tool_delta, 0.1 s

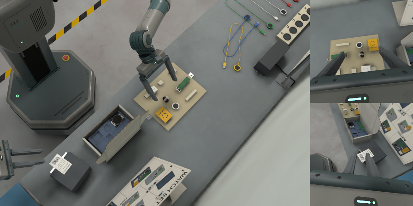R -330 1231 264, 70 67 24, 33 0 -95, 30. L 148 1282 586, 44 80 -40, -67 -1 -75, 120. Base. Camera 1395, 8 93 37, 100 -8 0

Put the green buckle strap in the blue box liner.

R500500500500500500500 L507427509501500500500 B500500500
